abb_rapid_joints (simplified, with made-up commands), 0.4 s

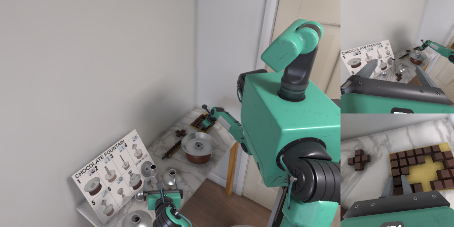R joints -10 5 72 85 31 -58 143, 205 -733 27, 42 -37 -83, -66 -75 -1, 24. L joints 14 20 -20 118 -98 70 -53, 482 24 389, 10 -95 -29, -99 -7 -11, 110. Torso joints 856. Base. Camera 434 638 1163, -1 -81 -59, -100 5 -5
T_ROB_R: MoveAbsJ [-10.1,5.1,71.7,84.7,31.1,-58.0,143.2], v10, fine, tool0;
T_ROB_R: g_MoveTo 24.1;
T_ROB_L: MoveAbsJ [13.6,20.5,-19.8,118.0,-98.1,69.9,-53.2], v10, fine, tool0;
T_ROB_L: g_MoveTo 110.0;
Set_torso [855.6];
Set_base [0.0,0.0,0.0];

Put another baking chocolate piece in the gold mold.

T_ROB_R: MoveAbsJ [-9.9,5.0,71.8,84.8,30.6,-58.0,143.7], v10, fine, tool0;
T_ROB_R: g_MoveTo 39.1;
Set_base [-0.1,0.0,0.0];
